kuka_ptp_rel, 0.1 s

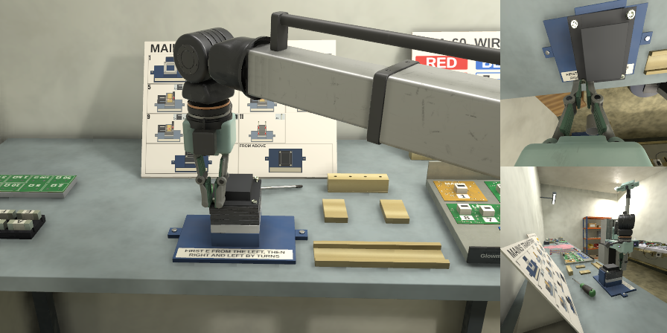R joints 38 92 165 165 0 -92 58, 676 -483 104, 0 0 -100, -100 9 0, 8. Torso joints 608. Base. Camera 566 285 505, 6 -91 -41, -100 -6 -2

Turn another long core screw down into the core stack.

PTP_REL {A1 -0.07, A2 -0.01, A3 1.0, A4 1.0, A5 -0.06, A6 0.04, A7 12.46}
GRIP(0.0)
